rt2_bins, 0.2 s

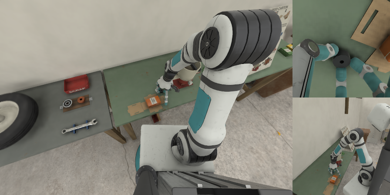R 463 80 868, 2 12 -99, 12 99 12, 27, tips 0 -21 147, 112 -36 130, 13 18 147, -13 18 147, -111 -36 131. Base. Camera 7 188 1581, 48 1 -88, 2 -100 0

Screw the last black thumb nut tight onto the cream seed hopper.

0 128 128 128 128 128 128 238 128 129 128 128 128 128 126 126 128 130 126 128 128 128 128 128 128 128
